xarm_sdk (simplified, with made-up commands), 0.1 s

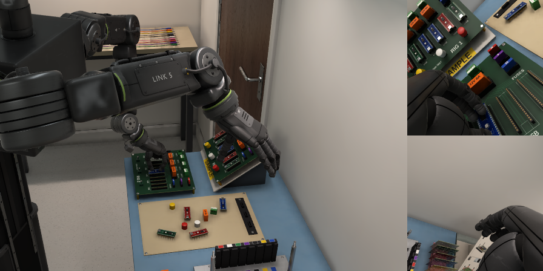R 560 -101 502, 0 0 -100, 100 0 0, 81, tips 13 -10 103, 18 89 104, 3 90 105, -11 90 102, -24 88 86. L 199 417 49, 0 0 -100, -91 -42 0, 16, tips 12 -25 105, 20 -52 105, 5 -54 107, -8 -34 55, -18 -32 50. Base. Camera 640 -829 1020, -19 82 -54, 97 24 3
right.set_servo_cartesian([559.9, -100.7, 502.4, -179.9, 0.1, 89.9])
right.set_gripper_position(850)
right.move_thumb(12.5, -10.4, 103.3)
right.move_index(17.7, 89.0, 104.3)
right.move_middle(3.3, 89.6, 105.3)
right.move_ring(-10.5, 89.9, 102.2)
right.move_little(-23.7, 87.8, 85.8)
left.set_servo_cartesian([198.6, 417.4, 48.7, -179.9, -0.2, -65.0])
left.set_gripper_position(169)
left.move_thumb(11.6, -24.7, 105.2)
left.move_index(20.0, -52.5, 104.8)
left.move_middle(4.9, -54.2, 106.5)
left.move_ring(-8.1, -33.6, 55.2)
left.move_little(-18.0, -32.4, 49.8)
base.move(0.0, 0.0, 0.0)

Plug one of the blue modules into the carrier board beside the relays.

right.set_servo_cartesian([559.7, -100.3, 502.4, -179.9, 0.0, 89.9])
left.set_servo_cartesian([197.8, 417.6, 47.9, -180.0, -0.1, -65.0])
left.set_gripper_position(204)
left.move_thumb(10.1, -21.0, 105.9)
left.move_index(20.0, -52.3, 104.8)
left.move_middle(4.9, -54.2, 105.5)
left.move_ring(-8.1, -33.7, 55.9)
left.move_little(-17.9, -32.4, 49.9)
base.move(0.1, 0.0, 0.0)
